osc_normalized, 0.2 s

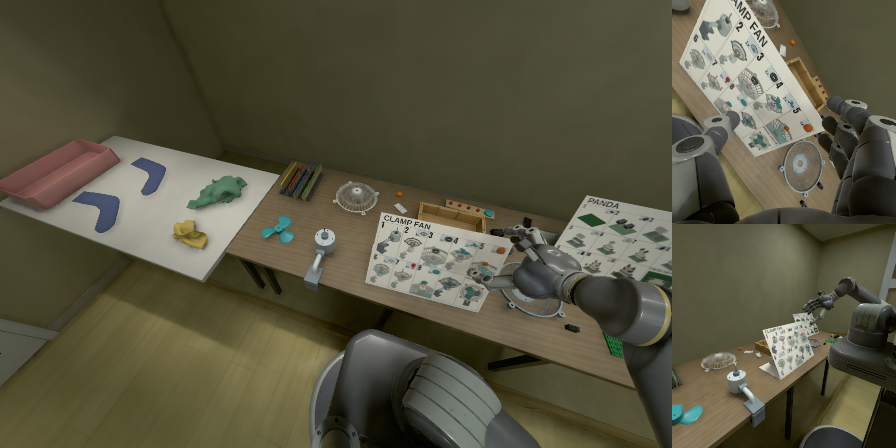R 422 -128 336, 67 26 -69, 68 -57 45, 114, tips 0 -73 176, 30 64 178, 0 64 178, -30 64 178. Base. Camera 11 180 852, 58 20 -79, 32 -95 0

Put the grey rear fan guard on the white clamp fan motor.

[0.019, -0.224, -0.188, -0.169, 0.042, 0.036, -0.33, 0.000, 0.029, -0.005, 0.000, -0.003, 0.001, 0.000, -0.003, 0.001, 0.000, -0.003, 0.001, 0.000, 0.000, 0.000]
